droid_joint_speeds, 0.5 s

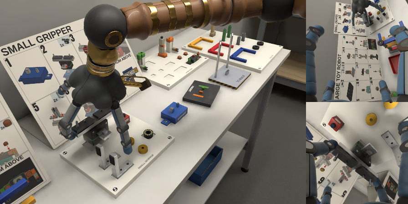R joints 13 75 -87 84 57 -83 -22, 782 94 945, 32 3 -95, -7 100 0, 125, tips 0 -74 179, 125 0 173, 1 71 179, -125 0 173. L joints 80 55 -50 99 102 -89 33, 659 499 1185, 51 -70 -50, -86 -48 -19, 195, tips 0 110 179, 110 0 179, 0 -110 179, -110 0 179. Torso joints 355. Camera 296 391 1387, 55 -60 -58, -75 -67 -1

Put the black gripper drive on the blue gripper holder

[0.46, 0.04, -0.02, 0.51, 0.06, -0.12, 0.01, 0.44, 0.000, 0.000, 0.000, -0.014, 0.000, 0.004, 0.000, 0.000, 0.000, 0.014, 0.000, 0.004, 0.00, 0.00, 0.00, -0.01, 0.00, 0.00, 0.00, 0.00, 0.000, 0.000, 0.000, 0.000, 0.000, 0.000, 0.000, 0.000, 0.000, 0.000, 0.000, 0.000, 0.000]
